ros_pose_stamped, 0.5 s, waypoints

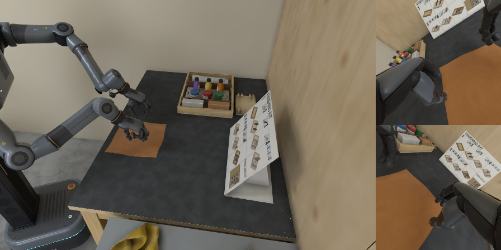R 618 -248 905, 0 3 -100, 97 -23 -1, 42, tips 17 18 124, 26 76 125, 6 76 125, -13 40 67. L 662 -68 908, -1 -4 -100, -97 23 0, 42, tips 17 -18 123, 26 -76 124, 6 -76 124, -13 -40 66. Base. Camera 571 -1112 1679, 25 73 -64, 95 -31 1
right_pose: {position: {x: 0.6175, y: -0.2479, z: 0.9053}, orientation: {x: -0.784, y: -0.621, z: -0.011, w: 0.012}}
right_gripper: {position: 0.0418}
right_thumb: {thumb_x: 0.0167, thumb_y: 0.0176, thumb_z: 0.1237}
right_index: {index_x: 0.0262, index_y: 0.0758, index_z: 0.1248}
right_middle: {middle_x: 0.0056, middle_y: 0.0761, middle_z: 0.1249}
right_ring: {ring_x: -0.0131, ring_y: 0.0401, ring_z: 0.0666}
left_pose: {position: {x: 0.6622, y: -0.0681, z: 0.9079}, orientation: {x: 0.619, y: -0.785, z: 0.014, w: 0.014}}
left_gripper: {position: 0.0417}
left_thumb: {thumb_x: 0.0167, thumb_y: -0.0178, thumb_z: 0.1234}
left_index: {index_x: 0.0262, index_y: -0.0758, index_z: 0.1242}
left_middle: {middle_x: 0.0056, middle_y: -0.0761, middle_z: 0.1245}
left_ring: {ring_x: -0.0131, ring_y: -0.0399, ring_z: 0.0663}
base: {forward: 0.0000, left: 0.0000, turn_left: 0.000}

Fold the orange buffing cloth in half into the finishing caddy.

right_pose: {position: {x: 0.5902, y: -0.2404, z: 0.8574}, orientation: {x: -0.840, y: -0.542, z: -0.009, w: 0.009}}
right_thumb: {thumb_x: 0.0167, thumb_y: 0.0174, thumb_z: 0.1237}
right_index: {index_x: 0.0264, index_y: 0.0759, index_z: 0.1247}
right_middle: {middle_x: 0.0056, middle_y: 0.0762, middle_z: 0.1248}
right_ring: {ring_x: -0.0135, ring_y: 0.0402, ring_z: 0.0658}
left_pose: {position: {x: 0.6711, y: -0.0692, z: 0.8604}, orientation: {x: 0.538, y: -0.843, z: 0.014, w: 0.014}}
left_thumb: {thumb_x: 0.0168, thumb_y: -0.0176, thumb_z: 0.1234}
left_index: {index_x: 0.0264, index_y: -0.0759, index_z: 0.1242}
left_middle: {middle_x: 0.0056, middle_y: -0.0762, middle_z: 0.1244}
left_ring: {ring_x: -0.0134, ring_y: -0.0399, ring_z: 0.0658}
